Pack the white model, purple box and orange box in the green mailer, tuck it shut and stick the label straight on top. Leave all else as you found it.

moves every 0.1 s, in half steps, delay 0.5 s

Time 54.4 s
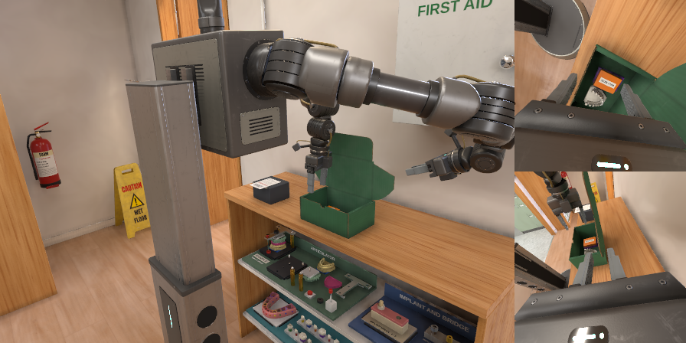C518 R610587504442539571578501563026e604528414 L542610541490600502557503582080e517514582

L430486510495430528500e448526568
L446484517494430526497e436520576
L460482524490430525500e427516581
L475482529485430523497e414516584
L490478535484430521500e407516580
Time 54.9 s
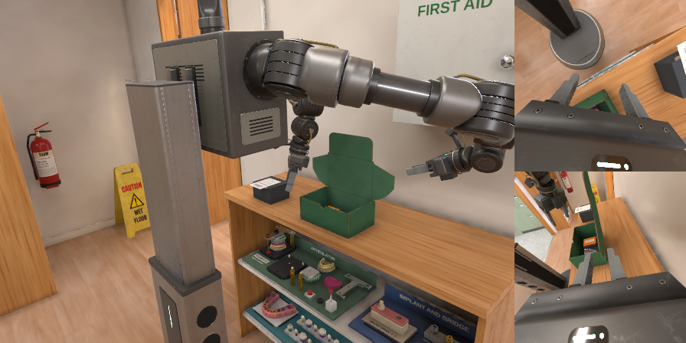C518 R610586504442539572578500563026e604527413 L516607539469595496501505600072e514511588

L502478543483430520497
L512478548480432520500
L523478551477432517497
L534478555476432515500
L544476560475430511497
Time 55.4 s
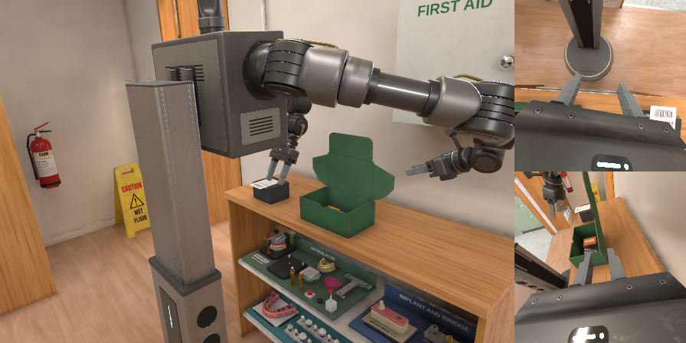C518 R610587504442539571578501563026e604527413 L506603545460585466444507583066e498516606

L552476563475432508500
L563476570475432505497
L574476576474432504500
L585476583473430499497
L591476588475432498500
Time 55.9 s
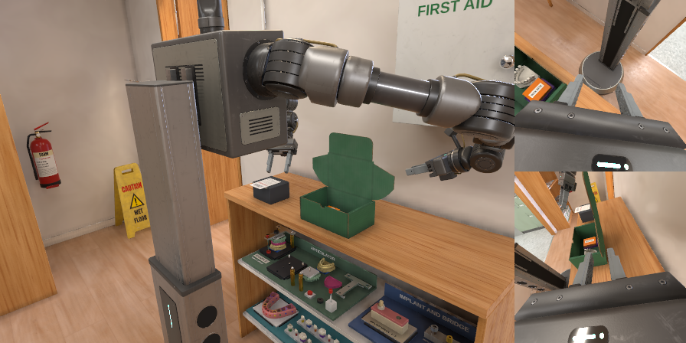C518 R610586504442539571578501563026e604527413 L511597557478571433407506536057e474520622

L595478589476434494497
L594478588478436493500
L580482574481446493497
L560486554486462496500
L535492528493480498497
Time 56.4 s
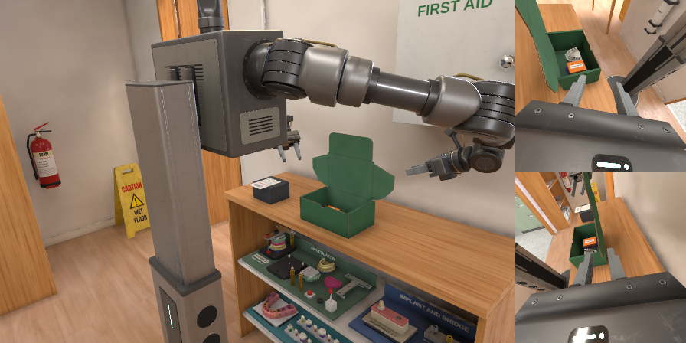C518 R610586504442539571578501563026e604527413 L528591576521554419403504478051e456527627

hold
L503500500499498498497
hold
L499500498500500500497
hold
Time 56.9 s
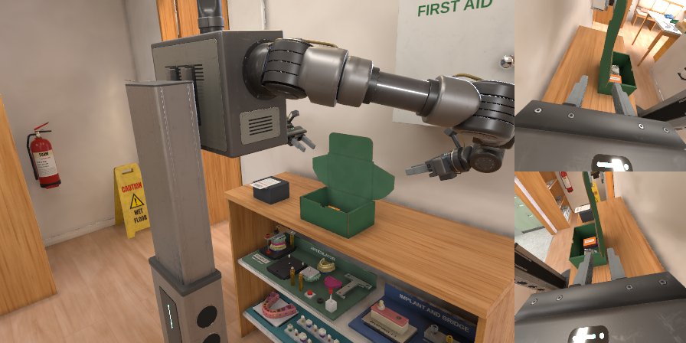C518 R610586504442540571578501563026e604527413 L547587594556540428421500439042e448536626

L499500498500500500497
hold
L500500500500500500497
hold
L500500500500500500497 B497500500
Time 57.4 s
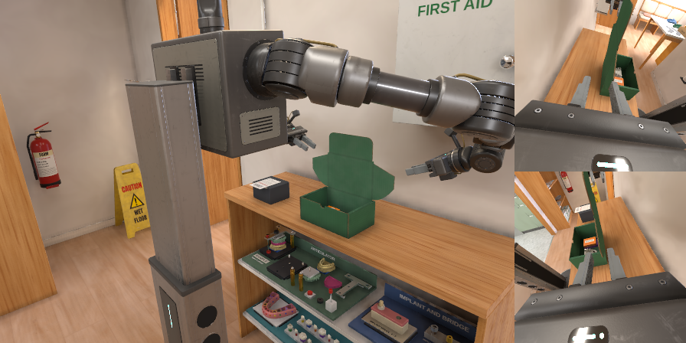C518 R610586504442539571578501563026e604527413 L548587594557540428422500437036e448537625

B486500500
B471500500
L492496494502500499500 B459500500
B456500500
B463500500
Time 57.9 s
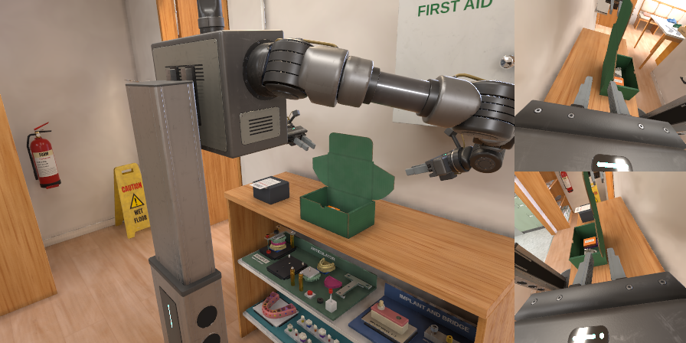C518 R610586504442539571578501563026e604527413 L548587594557540428422500437027e448537625

B480500500
hold
L520512514
L513508510
hold
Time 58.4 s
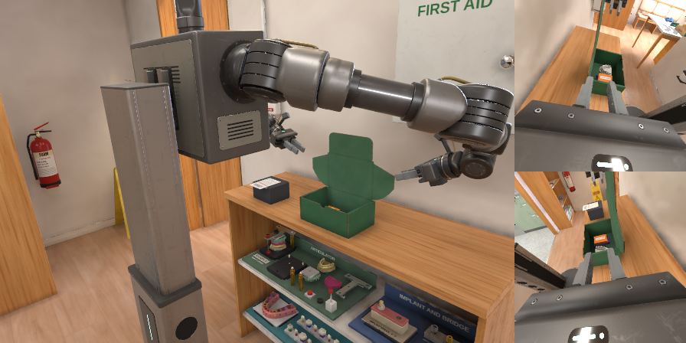C518 R596586493442539571578500563026e593527404 L534587583558540429422501438027e436537616

hold
hold
hold
hold
hold
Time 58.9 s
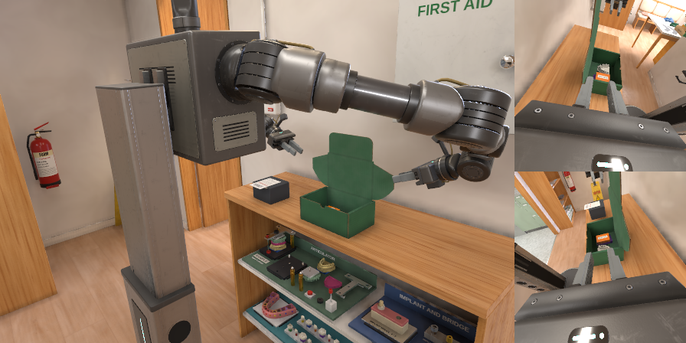C518 R596587493442539571578501563026e589527401 L534588583557540428422500437027e433537613

hold
R503500516 L518502500
R514504538 L544510505
R532514570 L571520505
R543522587 L582526501
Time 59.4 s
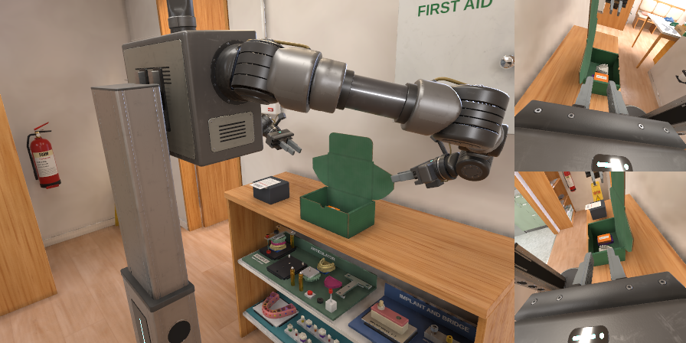C518 R595587492442539571578501563026e589527401 L532587582558540429422500437027e432537613

R533522590 L572530483
R512520579500502497500 L554526467500500500500
R487520561 L534522460
R472522548 L526516462
R469522540 L518510474
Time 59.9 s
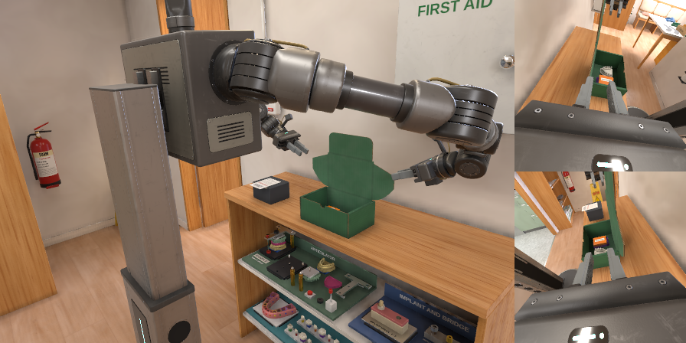C518 R598588500442539571578500563026e590528410 L541589582558540428422500438027e441537611

R475520535 L509506489
R485512523
hold
hold
R497498497500500500497 L497498500500500500497
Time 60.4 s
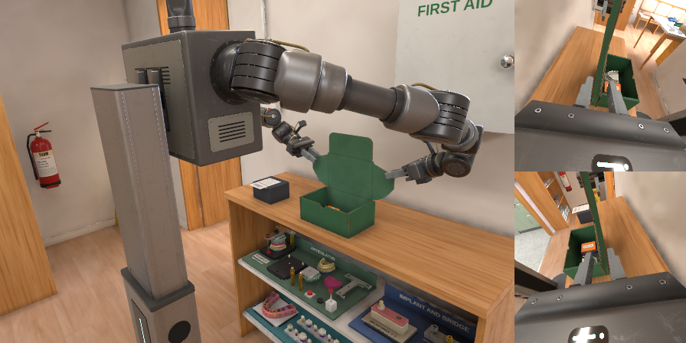C518 R598593517443540572578499562026e590532429 L553595575557540428422500438027e455541604

hold
hold
R501500502500500500497 L500500500500500500497
R500500500
R499500498500500500497 L499500498500500500497
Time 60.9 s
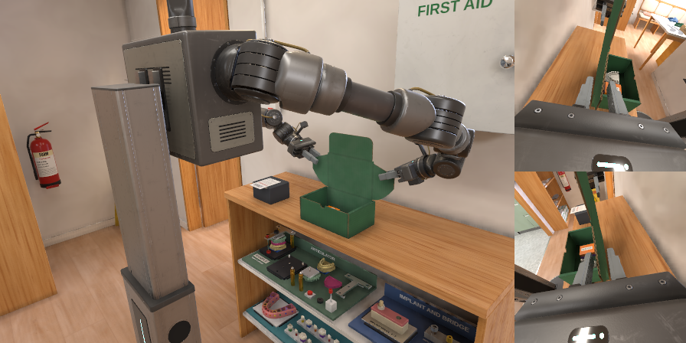C518 R596595521443540572578500562026e589535431 L553595574557540428422500438027e456541604

R499500498
R500500500500500500497 L500500500500500500497
hold
R500500500500500500497 L500500500500500500497
hold
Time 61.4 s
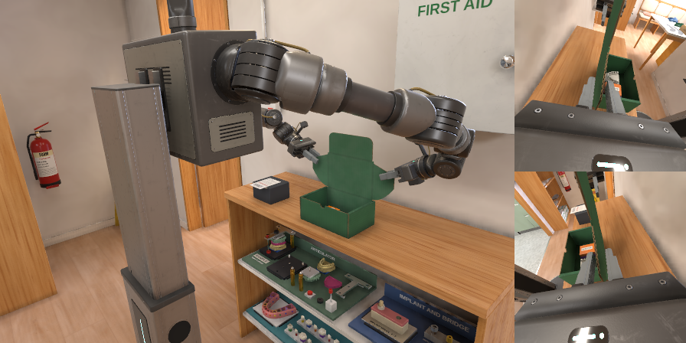C518 R596596521443540572578500562017e589535431 L553595574557540428422500438018e456541604

R499498498500500500497 L499500498500500500497
hold
R500500500500500500497 L500500500500500500497
hold
hold
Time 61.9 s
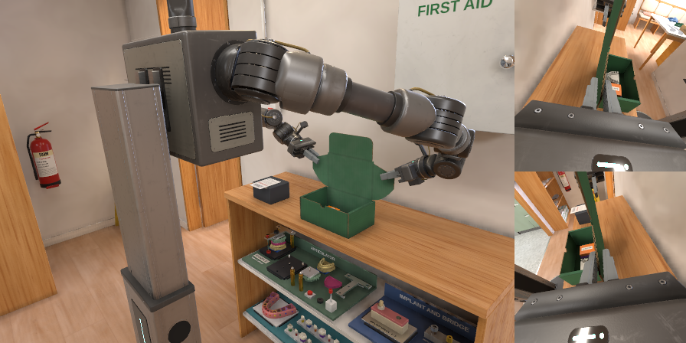C518 R596596521443540572578500562011e589535431 L553596574557540428422500438012e456541604

hold
hold
R496502498500512500500 L497500497500488500500
R492502497500524500500 L495500494500476500500
R484504493500540500500 L488502486502460499500
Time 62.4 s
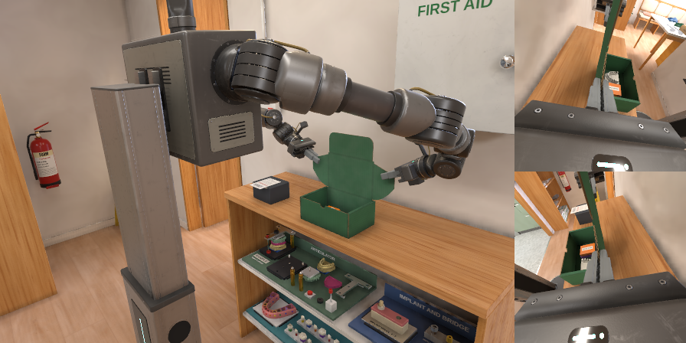C518 R596596521443540572578500562003e589535431 L553596574557540428422500438003e456541603

R479504491500552500500 L488502484502448499500
R478502493500560500500 L489500481499440498500
R479502497501562502500e454548397 L492500481497438500500e416560480
R479502500501562502500e456540422 L496500480499438498500e438556471
R477502501501560502500 L499500480499440498500
R477502504501560502500 L500500479499440498500
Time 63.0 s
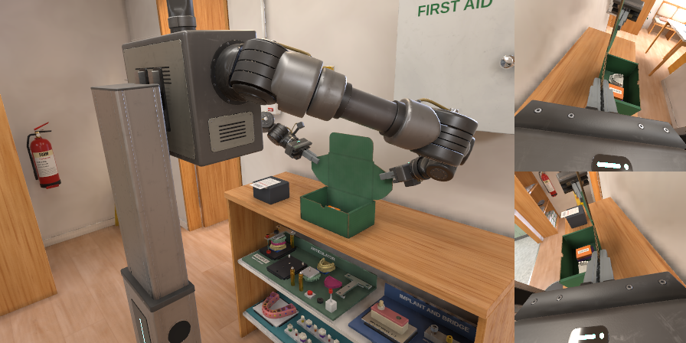C518 R594595520457540581588500547003e587540419 L552596573569540440434501424003e446547605

R477502504501558502500 L502498477499440498500
R478502508501558502500 L503498476497440497500
R479500510503558500500 L506498476497440497500e527586400
R481500511503556500500 L507498478497442497500e546586379
R481500511503556500500 L510498478499444498500e564588345
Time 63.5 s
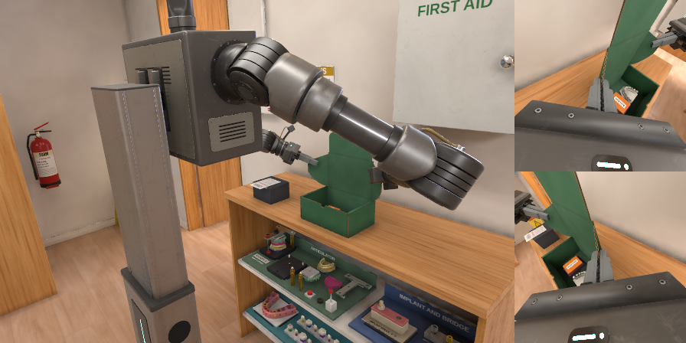C518 R590595519503540592600499497003e577551396 L550596569590540482480501402003e427561600

R480500514503556500500 L510500478499446498500e578580309
R479502513504554499500e357616623 L507504478500444497500e586556305
R473512502513542491500e360590592 L493512474507456486500
R468520491523530478500e384556539 L481518472518470474500
R465526480531514465500e426528490 L472524474528486462500
